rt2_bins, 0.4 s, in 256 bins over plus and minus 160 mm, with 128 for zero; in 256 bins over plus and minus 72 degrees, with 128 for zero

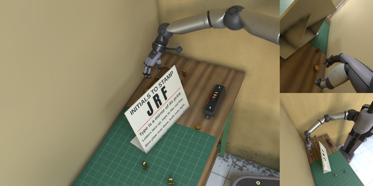R 598 -337 98, 0 0 -100, 68 73 0, 44, tips 12 11 105, 20 68 105, 6 68 105, -8 34 55. Base. Camera 406 586 1023, 19 -64 -74, -98 -14 -13

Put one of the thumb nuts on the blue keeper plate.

0 152 142 96 128 128 95 114 128 128 128 128 128 128 128 128 128 128 128 128 128 128 128
